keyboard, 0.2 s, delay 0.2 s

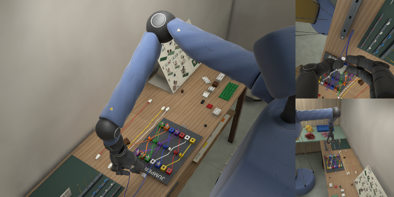R -84 1287 873, 22 97 13, -96 18 23, 4, tips 0 -13 159, 15 12 159, -15 15 161. Base. Camera 1445, -1 69 72, 100 1 0

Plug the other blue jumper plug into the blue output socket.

> d30 f15 w44 i1 j1 x4 middle 0 0 1
